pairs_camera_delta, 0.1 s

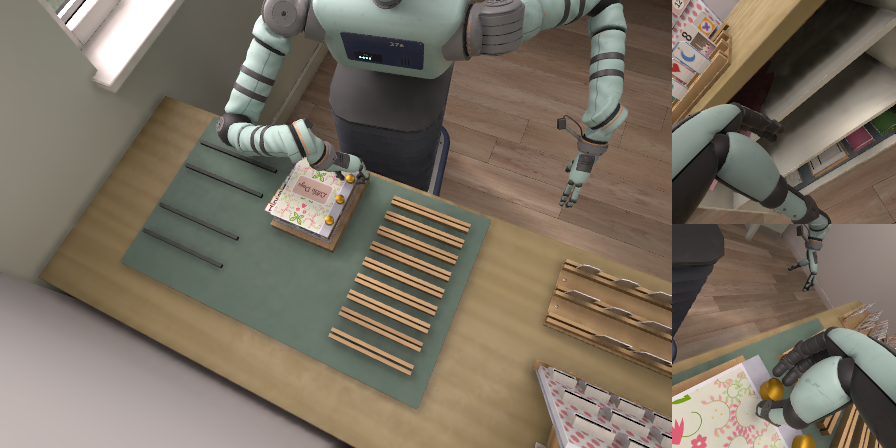R 35 -112 1102, 10 37 92, 99 5 -12, 27, tips 13 19 105, 18 59 105, 3 59 105. L 592 -97 1178, 10 37 92, 26 -91 33, 81, tips 13 10 103, 18 -89 104, 3 -90 105. Base. Camera 1832, -10 -37 -92

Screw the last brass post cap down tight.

R: position x=+0 y=+0 z=+0 rotation rx=-2.5 ry=-9.3 rz=-23.1 grip=+1 thumb thumb_x=+0 thumb_y=-1 thumb_z=+0 middle middle_x=+0 middle_y=+0 middle_z=+0 | L: position x=+0 y=+0 z=+0 rotation rx=+0.1 ry=+0.0 rz=+0.0 | base forward=+0 left=+0 turn_left=+0.0
